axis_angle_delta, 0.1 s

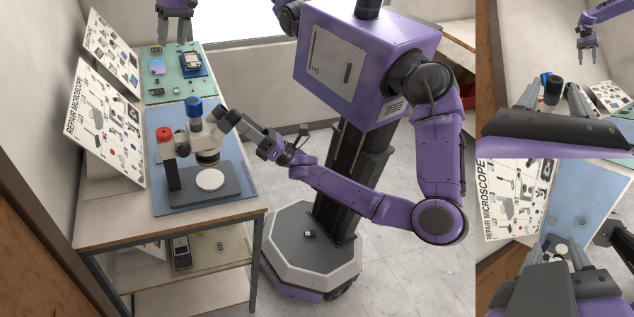R 478 -300 1215, 26 1 -97, -93 -27 -25, 55. L 414 8 1104, 56 -62 55, -52 -78 -35, 54. Base. Camera 739 575 1607, -34 -63 -70, -88 48 0

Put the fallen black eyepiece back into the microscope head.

right position: 0.0 0.0 0.0; rotation: -0.96 -0.27 -0.07 0.1
left position: -1.7 2.0 -1.8; rotation: 0.61 0.71 -0.36 0.4
